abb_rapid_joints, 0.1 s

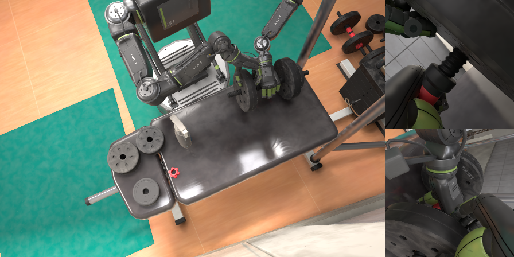R joints 82 8 -75 105 52 -80 1, 458 102 164, 50 -20 -84, 18 98 -13, 30, tips 13 19 125, 22 63 125, 4 63 125, -12 64 122, -27 63 109. L joints 80 59 -112 121 -17 -44 103, 519 159 50, 52 -19 -83, -78 29 -56, 17, tips 9 -5 126, 20 -38 68, 6 -37 70, -8 -28 68, -19 -29 69. Torso joints 214. Base. Camera 892 -251 1268, -32 6 -95, 47 88 -10
T_ROB_R: MoveAbsJ [82.0,8.3,-75.3,105.3,51.7,-80.2,1.1], vmax, fine, tool0;
T_ROB_R: g_MoveTo 29.5;
T_ROB_R: Set_thumb [13.4,18.5,124.8];
T_ROB_R: Set_index [22.4,62.8,124.8];
T_ROB_R: Set_middle [4.4,63.3,125.0];
T_ROB_R: Set_ring [-11.9,63.5,121.7];
T_ROB_R: Set_little [-27.3,63.2,109.2];
T_ROB_L: MoveAbsJ [79.7,58.6,-111.6,120.6,-17.3,-44.0,103.0], vmax, fine, tool0;
T_ROB_L: g_MoveTo 17.1;
T_ROB_L: Set_thumb [8.8,-5.4,125.7];
T_ROB_L: Set_index [20.2,-37.6,67.5];
T_ROB_L: Set_middle [6.1,-37.4,69.9];
T_ROB_L: Set_ring [-8.2,-27.6,68.0];
T_ROB_L: Set_little [-19.0,-29.1,69.0];
Set_torso [214.1];
Set_base [0.0,0.0,0.0];

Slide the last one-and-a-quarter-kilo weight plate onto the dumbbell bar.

T_ROB_R: MoveAbsJ [82.0,7.1,-75.8,104.7,50.4,-80.3,1.9], vmax, fine, tool0;
T_ROB_R: g_MoveTo 14.0;
T_ROB_R: Set_thumb [13.8,66.7,103.7];
T_ROB_R: Set_index [20.3,41.8,115.9];
T_ROB_R: Set_middle [5.0,49.8,118.5];
T_ROB_R: Set_ring [-11.5,57.0,119.7];
T_ROB_R: Set_little [-27.7,59.2,108.4];
T_ROB_L: MoveAbsJ [81.2,58.4,-112.4,121.3,-14.8,-44.8,100.6], vmax, fine, tool0;
T_ROB_L: g_MoveTo 17.9;
T_ROB_L: Set_thumb [8.7,-6.0,125.7];
T_ROB_L: Set_index [20.2,-39.7,60.8];
T_ROB_L: Set_middle [6.1,-37.9,68.4];
T_ROB_L: Set_ring [-8.8,-27.5,66.0];
T_ROB_L: Set_little [-16.5,-30.2,64.7];
